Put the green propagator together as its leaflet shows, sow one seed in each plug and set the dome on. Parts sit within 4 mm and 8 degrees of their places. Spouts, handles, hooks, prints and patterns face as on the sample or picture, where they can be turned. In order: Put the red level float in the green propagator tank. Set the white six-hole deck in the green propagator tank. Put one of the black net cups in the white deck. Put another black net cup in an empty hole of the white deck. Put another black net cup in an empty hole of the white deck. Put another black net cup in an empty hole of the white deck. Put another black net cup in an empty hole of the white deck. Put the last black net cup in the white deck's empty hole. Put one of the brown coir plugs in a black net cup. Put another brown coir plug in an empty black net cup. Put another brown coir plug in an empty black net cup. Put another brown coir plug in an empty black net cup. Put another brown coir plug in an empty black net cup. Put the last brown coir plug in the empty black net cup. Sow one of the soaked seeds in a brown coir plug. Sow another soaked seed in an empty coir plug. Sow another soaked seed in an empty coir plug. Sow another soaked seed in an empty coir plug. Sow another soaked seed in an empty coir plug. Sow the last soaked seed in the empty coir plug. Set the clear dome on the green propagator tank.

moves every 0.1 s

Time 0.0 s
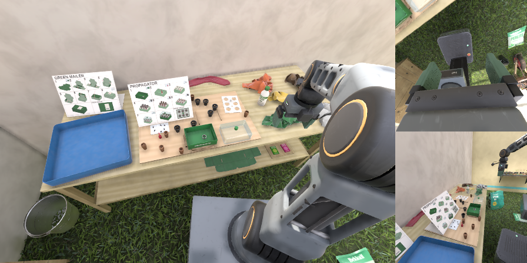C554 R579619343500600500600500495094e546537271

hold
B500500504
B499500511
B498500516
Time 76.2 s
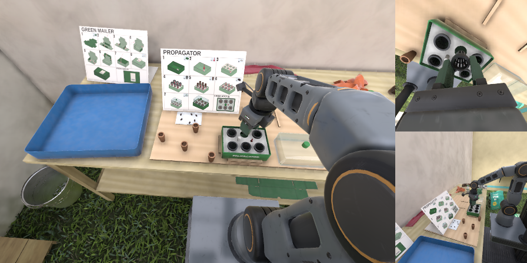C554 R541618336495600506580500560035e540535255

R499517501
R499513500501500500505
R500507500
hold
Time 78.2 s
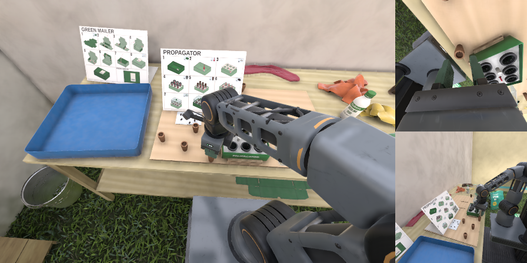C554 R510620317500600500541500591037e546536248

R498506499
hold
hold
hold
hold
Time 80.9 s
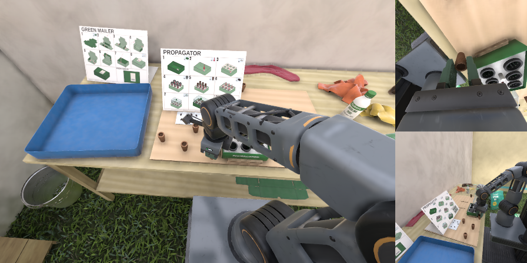C554 R510623316500600499540500592024e545536249

R522469503500503500500
R536472506500505500500
R546481507500506500500
R551491508500506499500
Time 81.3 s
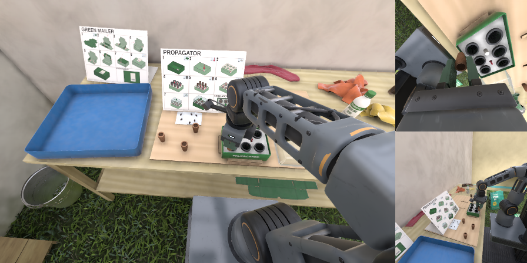C554 R526612319499600500547501588024e545538240

R552497508500506499500
R549500508500506499500
R542502507500505499500
R534503506500504499500
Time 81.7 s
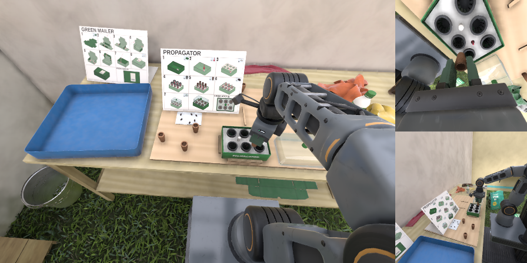C554 R544612322499600500553501585024e539537241

R523504504
R512506502500501499500
R505505501
hold
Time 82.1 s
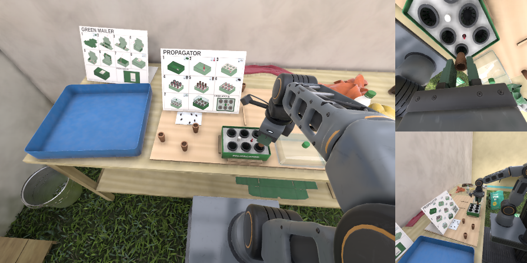C554 R551614323500600500555500584024e538537243

hold
hold
hold
R500510501
R501520502
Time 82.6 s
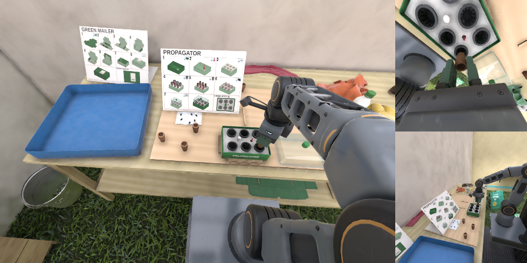C554 R551616323500600500555500583024e538537244

R501523502
R500521501
R500517500
R500511500500500500508
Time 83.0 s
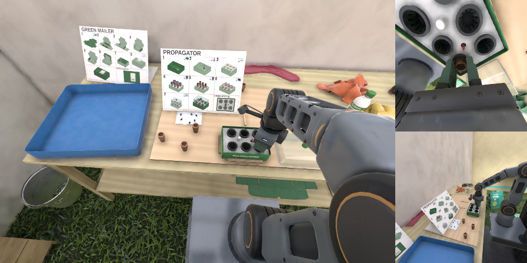C554 R551625324500600500555500584024e539536249

R500505500
hold
hold
hold
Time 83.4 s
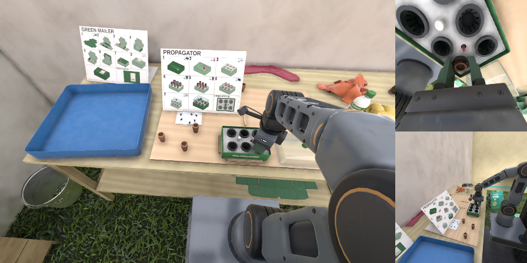C554 R551626324500600500555500583032e539536250

hold
R500499500
R500495500
R498490500500501500500
R490487500500503500500
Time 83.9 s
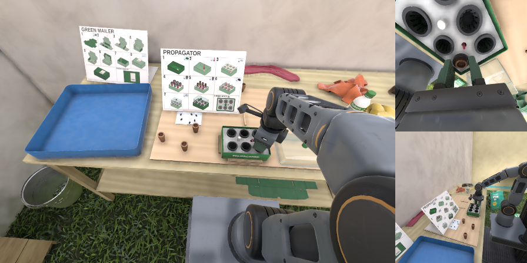C554 R551624324500600500556500583032e539536248

R479487501500505500504
R466490502500507500500
R456494503500510501500
R451498503500511501500
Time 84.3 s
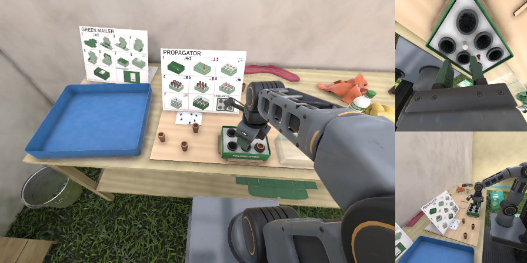C554 R534619325500600500566500575036e541536246

R450500503500512500500
R449500503500512500500
R449500503500511501500
R450500503500511501500
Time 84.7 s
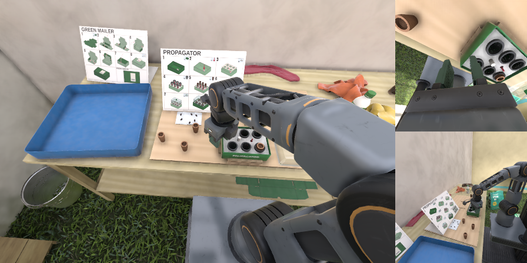C554 R512619326501600500578499563036e542536253

R450500503500512501500
R452501503500511501500
R455502503500510501500
R462502502500509501500
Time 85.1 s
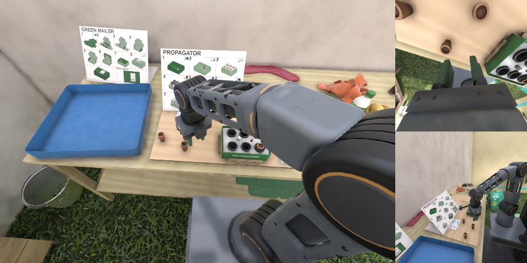C554 R492620327501600500587499550036e538535262

R470503502500507501500
R481505501500504501500
R490506501500502500500
R497504501500501500500
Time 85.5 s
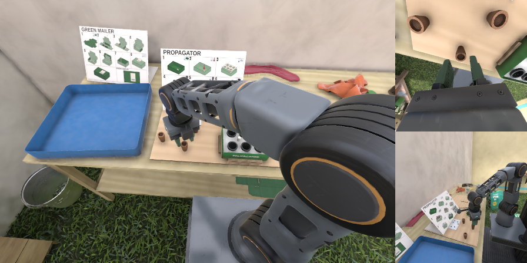C554 R485622327501600500589499545036e533536267

hold
hold
R500500500
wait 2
R500506500500500500497
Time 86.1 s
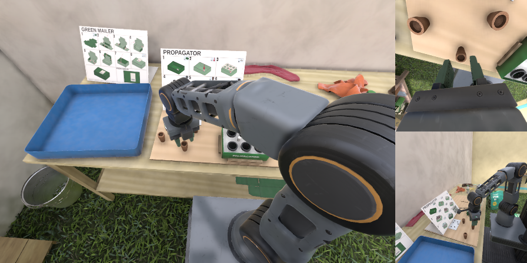C554 R485622327501600500590500545036e533536267

R501513500
R501515500
R500513500
R500510500
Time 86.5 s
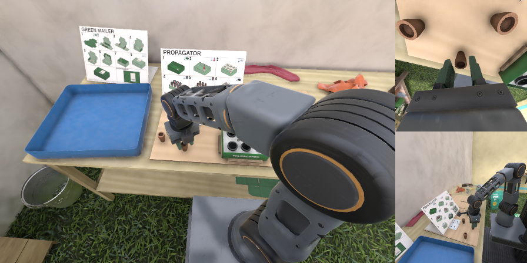C554 R485628327501600500590500545033e532537269

R500507500
hold
R500501500
R500500500500500500493
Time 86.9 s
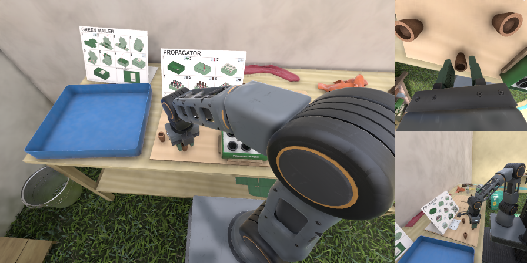C554 R485629327501600500590500545029e531537270

hold
hold
hold
R500500500500500501497
hold
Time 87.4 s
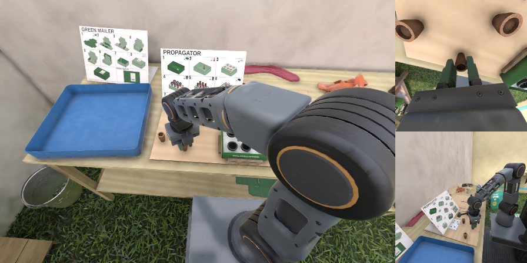C554 R485629327500600500590500545024e531537270

R500500499500500500500
hold
hold
hold
R501495500
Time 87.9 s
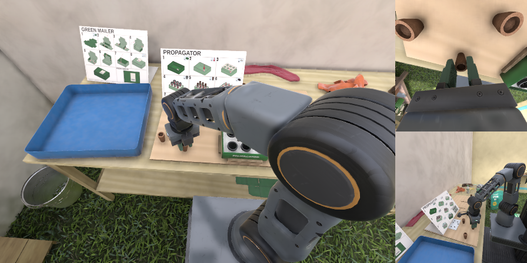C554 R485629327500600500590500545024e531537270

R501489500
R503479500500501500500
R509471500500502500500
R523469499500504500500
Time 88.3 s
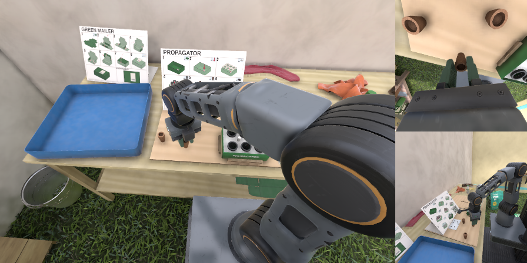C554 R486623327500600500590500544024e535536266

R537472498500507500500
R547481497500509500500
R552490496500509500500
R554497496500510499500
